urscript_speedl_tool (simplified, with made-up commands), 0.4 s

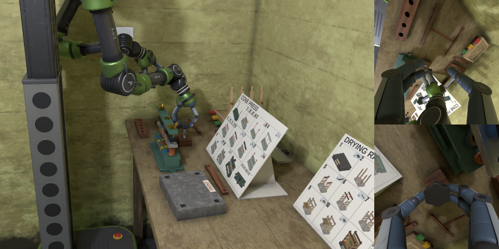R 18 598 1567, 0 100 0, -97 0 26, 42, tips 0 -29 145, 12 30 146, -12 30 147. L -122 439 1684, 42 91 6, 70 -36 62, 44, tips 0 31 145, 12 -30 147, -12 -30 146. Base. Camera 700, 2 36 93, 100 -5 0

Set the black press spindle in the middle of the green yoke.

right: speedl(in_tool([0.041, 0.007, -0.207, 0.00, 0.00, 0.00]), a=5)
right: rq_move(200)
right: set_thumb([0.000, 0.000, 0.000])
right: set_index([0.000, 0.000, 0.000])
right: set_middle([0.000, 0.000, 0.000])
left: speedl(in_tool([0.000, 0.000, 0.000, 0.00, 0.00, 0.00]), a=5)
left: rq_move(166)
left: set_thumb([0.000, 0.000, 0.000])
left: set_index([0.000, 0.000, 0.000])
left: set_middle([0.000, 0.000, 0.000])
set_base([0.000, 0.000, 0.000])
